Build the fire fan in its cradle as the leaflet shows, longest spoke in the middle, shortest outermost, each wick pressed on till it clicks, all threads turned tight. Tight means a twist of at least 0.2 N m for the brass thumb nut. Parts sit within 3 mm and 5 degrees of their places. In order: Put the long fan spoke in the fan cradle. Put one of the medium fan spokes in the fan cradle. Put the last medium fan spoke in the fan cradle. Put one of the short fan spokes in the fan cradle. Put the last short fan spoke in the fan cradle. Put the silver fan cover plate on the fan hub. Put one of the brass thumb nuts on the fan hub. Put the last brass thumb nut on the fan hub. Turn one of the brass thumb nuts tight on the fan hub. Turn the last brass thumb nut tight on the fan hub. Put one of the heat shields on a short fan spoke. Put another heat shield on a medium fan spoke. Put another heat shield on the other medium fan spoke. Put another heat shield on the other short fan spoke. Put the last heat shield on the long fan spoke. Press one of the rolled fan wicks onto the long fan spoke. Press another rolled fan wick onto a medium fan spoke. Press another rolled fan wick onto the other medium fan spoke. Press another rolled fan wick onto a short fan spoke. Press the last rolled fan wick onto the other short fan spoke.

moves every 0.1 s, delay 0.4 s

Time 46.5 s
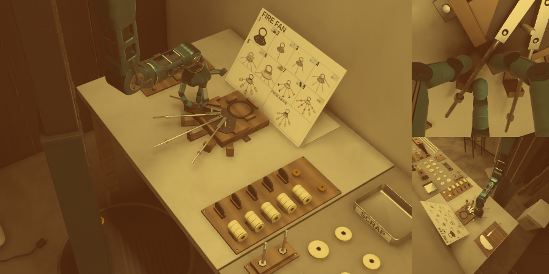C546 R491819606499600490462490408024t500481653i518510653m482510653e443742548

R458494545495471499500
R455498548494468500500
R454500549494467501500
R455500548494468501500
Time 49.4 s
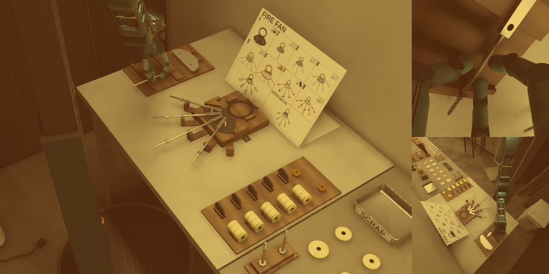C546 R453824648515596478553473420018t500483653i515509653m485509653e447732588

Rt500505499
Rt500506499i498499500
Rt500507498i497498500m502499500
Rt500508497m503498499
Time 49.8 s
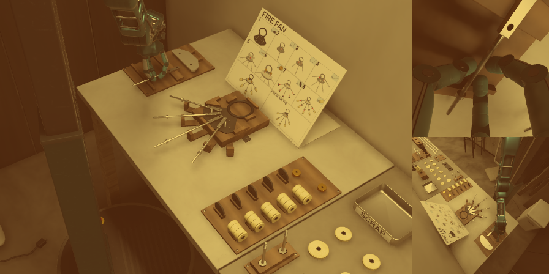C546 R453824648515596478553473420012t500488653i513508653m487507653e447732588

Rt500508496i496498499
Rt500506496i496498498m504497498
R500498500t500505497i498499499
R498488502
R498477503500499500500
R505470495500496500500
R514470483500492501500t500502499i500500499m499500500
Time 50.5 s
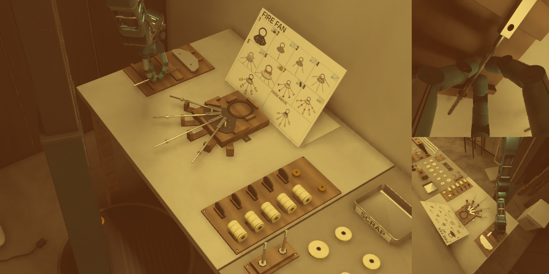C546 R453823648515596478553473420010t500488653i512507653m488507653e447733588

R525478468500488501500t500503498
R533487458501486500500t500504498i502501500m498501500
R538494451500485500500t500505498i501500500
R540497449500484500500m501500499
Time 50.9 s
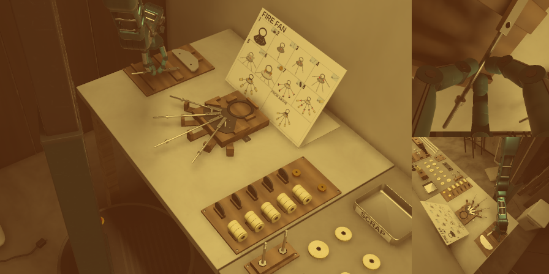C546 R454814647516596479556474422009t500489653i512507653m488507653e447736580

R541500448500483499500t500499501
R540501449500483499500t500497501i499500500
R526501466499489499500
hold
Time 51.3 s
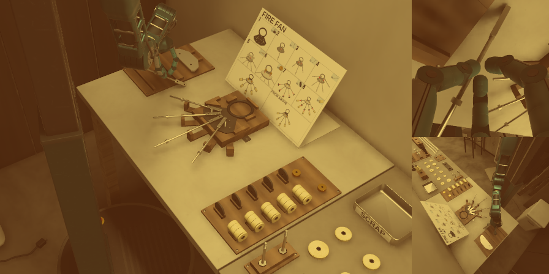C546 R470809627519597485573475436008t500493651i513508653m487508652e449741563

hold
R500501501
R500500500500500500500
R497498501501501501500i497498499m503498500
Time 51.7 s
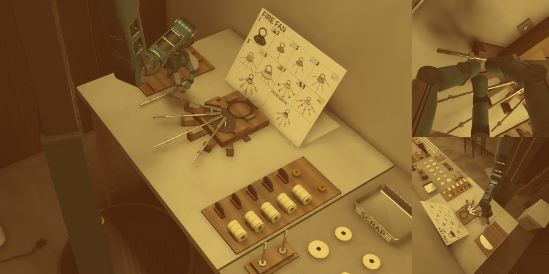C546 R480809613522597489582475448009t500490652i513507653m487507652e447742555

R490494506503506503500i497498499m504498500
R481492514506513506500t500501500i498499499m501500500
R468495524509521510500t500504498i495497497m504498497
R460502529510525512500t500499500i499499500m501499500
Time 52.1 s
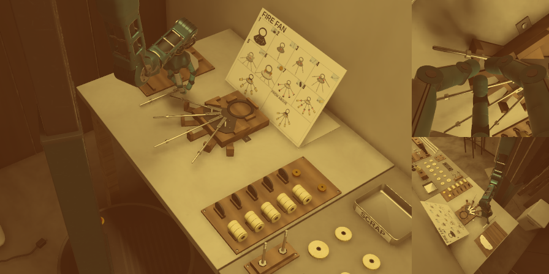C546 R480809614522597488582475448009t500490652i512507653m488507652e447742555

R464513526509523511500t500501499i498499499m504498499
R474522518506516509500t500504498i495497497m506496497
R487526508504508505500t500508497i491495495m509495495
R496522502t500506497i493496496
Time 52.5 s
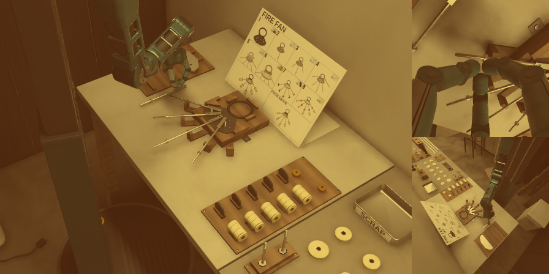C546 R470807621510599494571488430002t500492651i508505651m491505651e446742553

R500513499501501500500t500501500i499500500m501500500
R501504500t500497501i502501502m498501502
hold
hold
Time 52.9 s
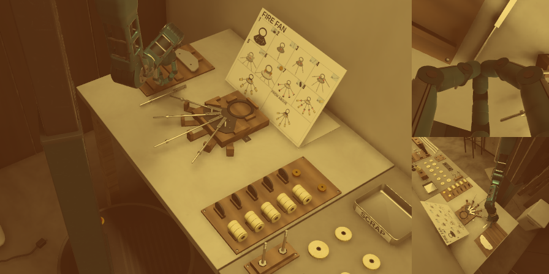C546 R461815627500600500556500417000t500493651i507504650m493504651e445742554

R500505500501500500500
R500511499502500501500
R501514499502500501500
R501513499502500501500
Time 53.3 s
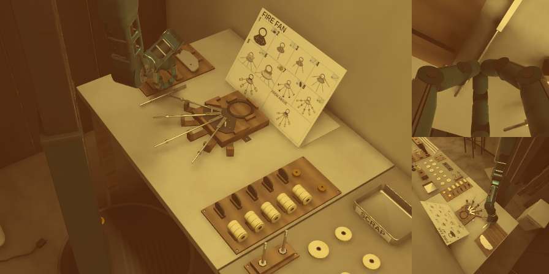C546 R461817627500600500556500417003t500490652i509505652m491505652e445742554

R500512499502499501500
R500511499502499501500
hold
hold
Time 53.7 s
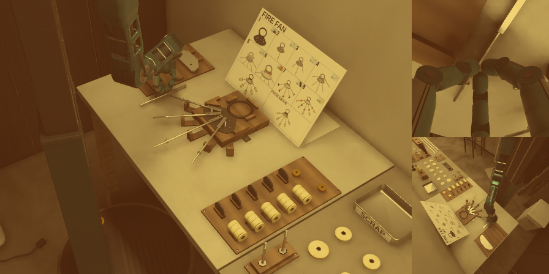C546 R461822627499600503556503417004t500490652i509505652m491505652e446742554

hold
R500500500
hold
R500501500
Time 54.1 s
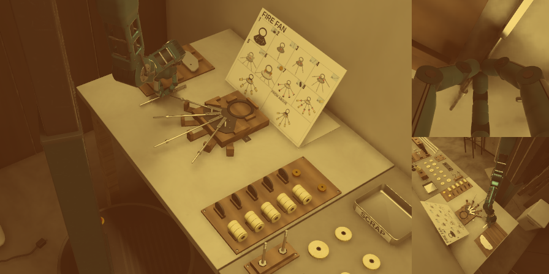C546 R461825627498600505556505418004t500490652i509505652m491505652e446742555

hold
R500501500
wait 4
R499501499
R496501497
R494501495m499501500
R493501494
R493501494m498501501
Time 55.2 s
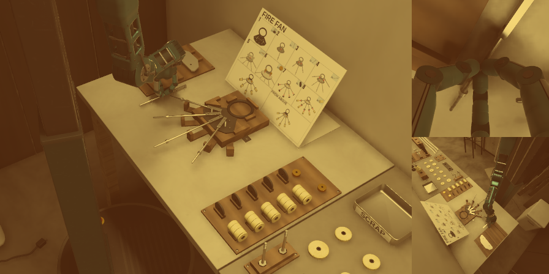C546 R461825627498600505556505418003t500490652i509505652m492505652e446742555

R492501494
R492502495
R493502495
R493502494i500500501
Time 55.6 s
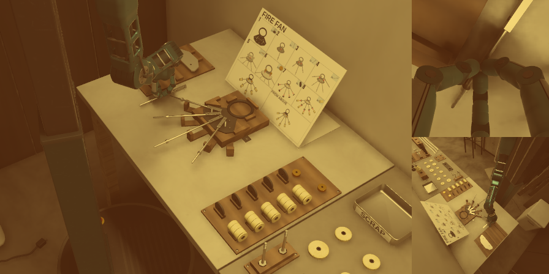C546 R458825625498600505556505417003t500490652i509505652m492505652e445742552

R492502493
R492502493m497502502
R492502493i501500501
R492502494
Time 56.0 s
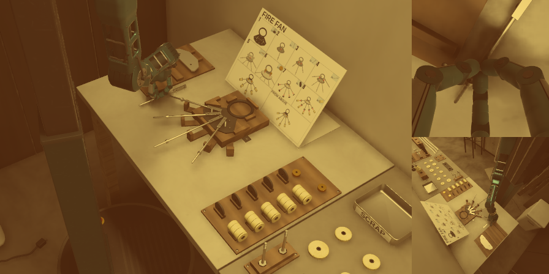C546 R456825623498600505556505418003t500490652i509505652m492505652e444742550

R493500496m501500500
R493500495i500500499m501499499
R493501495
R495501496
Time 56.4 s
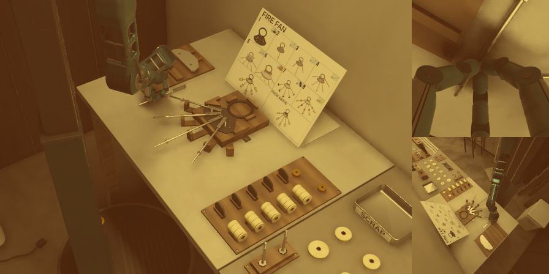C546 R452826620498600505556505418005t500490652i509505653m490506653e442743547

hold
hold
hold
Rm501499499
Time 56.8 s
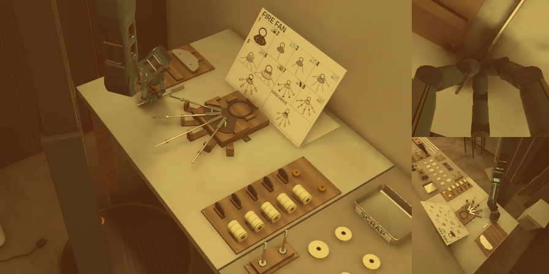C546 R450826619498600505556505418004t500490652i509505652m490506653e442742544

R498501498
R494501495t500500501
R490501493
R487501491
R486501491m502499500
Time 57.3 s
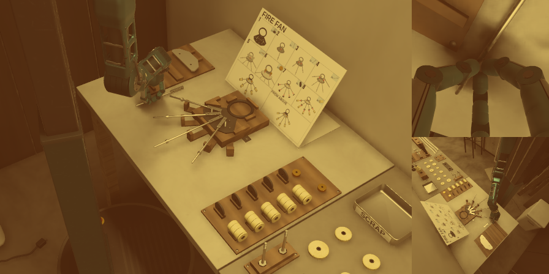C546 R450826618498600505556505418004t500490652i509505652m490506653e442742544

R486501490
R487501490t500499500
R487501490
R487501491
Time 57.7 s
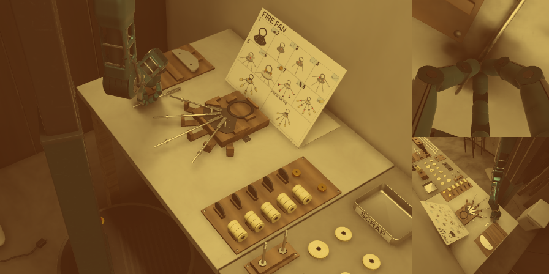C546 R446826616498600505556505418004t500490653i509505652m490506652e441742540

R487500492
R494496496
R505490503m501499499
R517489512
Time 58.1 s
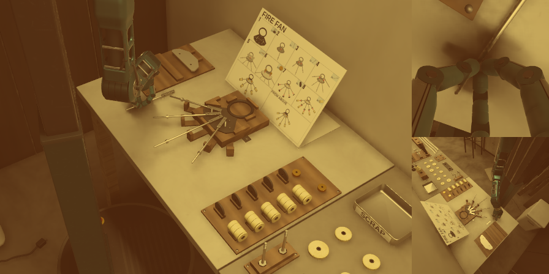C546 R441826612498600505556505418004t500490653i509505652m491505653e441742535

R527494519m499500500
R532498523
R534500524
R533500520
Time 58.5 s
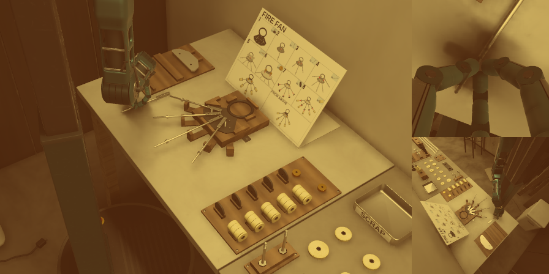C546 R441823612498600505556505418003t500489653i509505652m492504652e440741535

R530501512
R524502504
R518503499
R512503497
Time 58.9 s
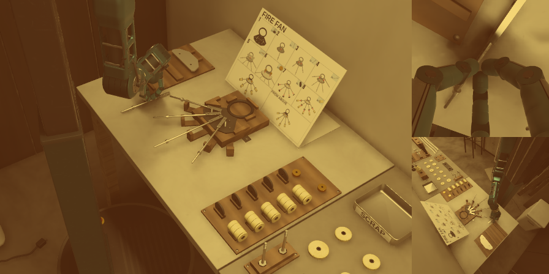C546 R455823621497600505556506418004t500489653i509505652m492505652e442742547

R506502498
hold
hold
hold
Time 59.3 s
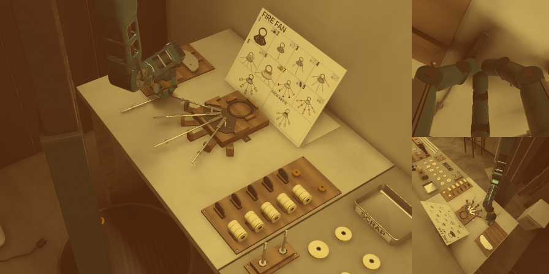C546 R462824622497600505556506418004t500489653i509505652m492505652e444742551

R501503499
R501506498
R501508499
R500507500
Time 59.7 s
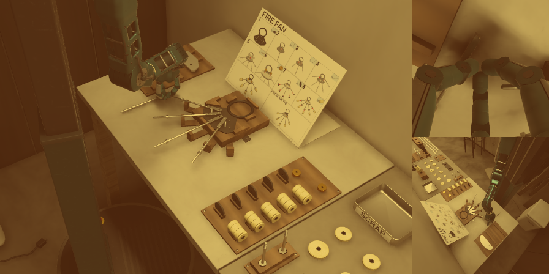C546 R463824622498600505556505418004t500489653i509505652m492505652e445742551

R499504502
R498500504
R497497505
R496496505
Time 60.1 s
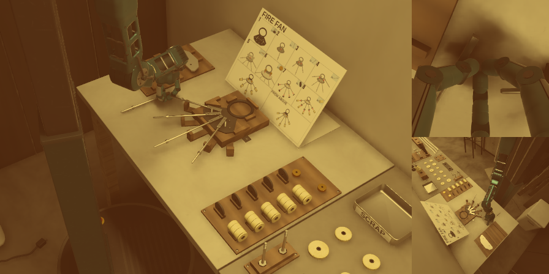C546 R464827621498600505556505418004t500489653i509505652m492505652e445742552

R496497506
R496496506
R496491504
R494485501
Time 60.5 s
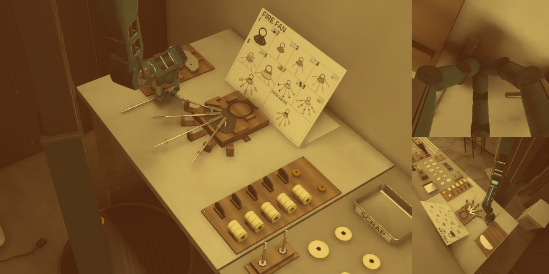C546 R462826623498600505556505418004t500489653i509505652m492505652e445742552

R484483495
R473484490
R465486486
R465487487
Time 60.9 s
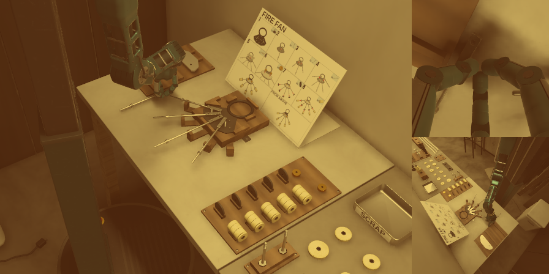C546 R461823625498600505556505418004t500489653i509505652m492505652e445742552

R471490489
R480493493
R490497496
hold
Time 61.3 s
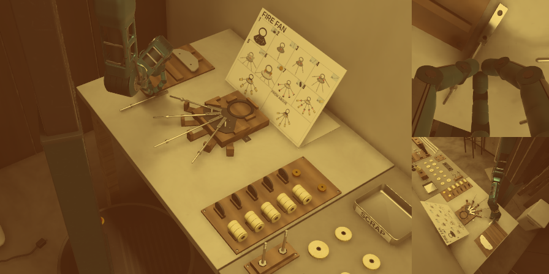C546 R448816620498600505556505418004t500489653i509505652m492505652e441742542

hold
R500500500
Rm499501500
Rt500490504i509505504m490506504
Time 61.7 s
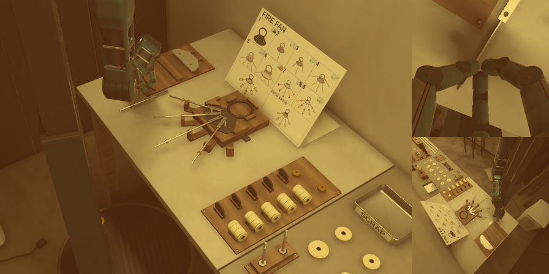C546 R443815618498600505556505418004t500489653i509505652m492505652e441742538

Rt500469507i530517507m475515507
Rt500444504i546527505m457525506
Rt500445499i546526500m450529498
Rt500463495i533519496m459523494
Rt500478494i524514493m474515493
Rt500488496
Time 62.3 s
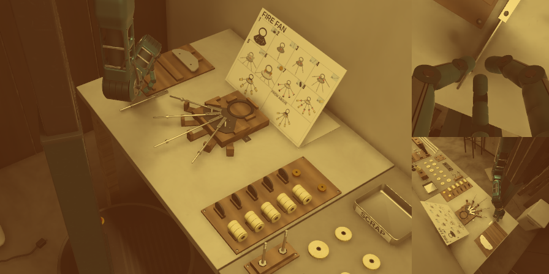C546 R443815618498600505556505418059t500460660i533519659m470517659e441742538

hold
hold
Rt500497499
R500499500t500506500i498499500m502499500
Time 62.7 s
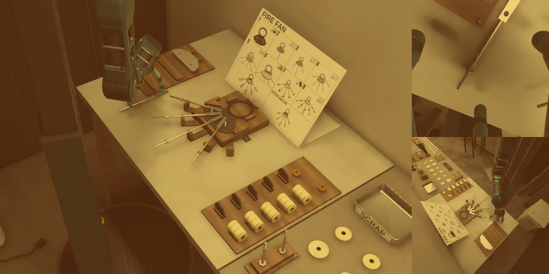C546 R443815618498600505556505418145t500419654i569540654m429541653e441742538

R500496500497501498500t500514500i493496500m507496500
R500494501494502497500t500513500i490494500m510494500
R499501501494502497500t500509499i490494499m509495499
R500510501t500505499i490494499m509495499
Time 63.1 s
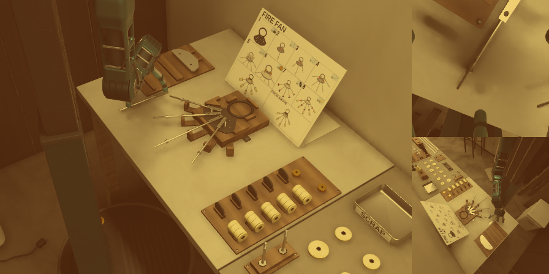C546 R443815618498600505556505418148t500415652i572542652m428542653e441742538

R500510500t500505500i490494500m509495500
Rt500505500i489494500m510494500
Rt500506500i488493500m511494500
Rt500507500i489494500m510494500
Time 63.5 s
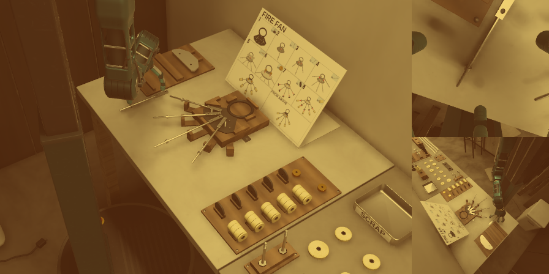C546 R442814618501600498555498416124t500430652i561535652m439535653e442742541

Rt500508500i489494500m510494500
Rt500508500i489494496m510494499
Rt500508500i490494492m510494495
Rt500509500i490494488m510494490
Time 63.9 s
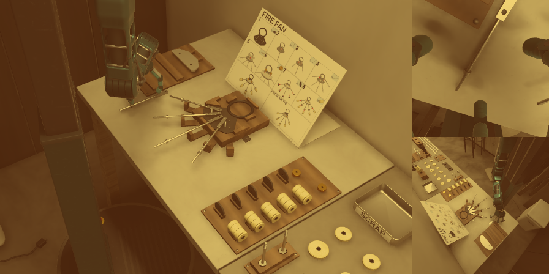C546 R442816618501600498555498416098t500438652i546527652m452528652e442742541

Rt500510500i489494488m511494486
Rt500512495i490494492m510494489
Rt500512491i491495496m510494493
Rt500511487i492495498m509495497
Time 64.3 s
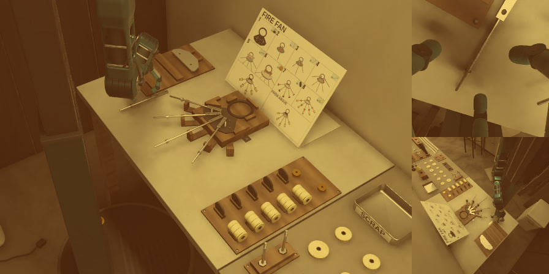C546 R443816618501600498555498416071t500448652i533519645m465520648e442742541

Rt500511488i495497499m509495499
Rt500510493i495497500m505497500
Rt500508497i496498500m504498500
Rt500506499m503498500
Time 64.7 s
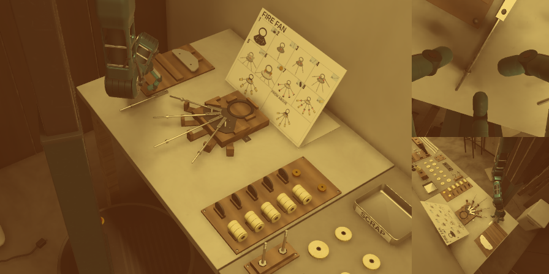C546 R442816618501600498555498416046t500461646i523513637m475514637e442742541

Rt500505500m502499500
Rt500505500
R500505500499499500500t500502499i499499499m501499499
R500513499t500503499i496498498m504498498
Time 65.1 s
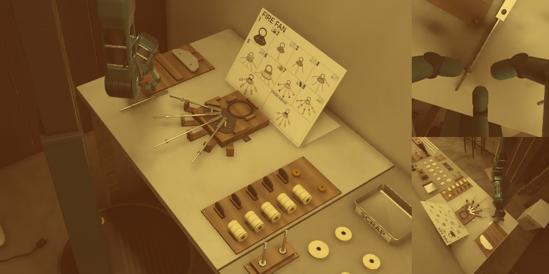C546 R443816618501600498555498416027t500474637i517510636m483510637e442742541

R501519499499499500500t500501500i500500501m501500500
R501522499499499501500t500502499i498499499m502499499
R501522500t500502501i502501501m498501501
R500519499
